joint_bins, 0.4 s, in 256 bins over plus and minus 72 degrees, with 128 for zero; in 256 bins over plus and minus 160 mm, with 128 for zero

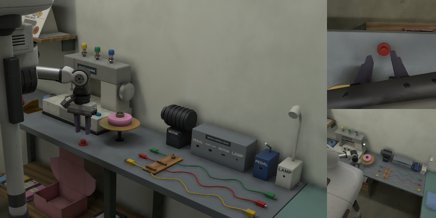R joints -82 84 100 132 101 85 115, 579 86 65, 1 -1 -100, -24 97 -2, 37. Torso joints 620. Base. Camera -464 -1099 708, 75 57 -33, 61 -79 5

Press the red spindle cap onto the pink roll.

129 126 134 124 133 125 128 85 128 128 128 128
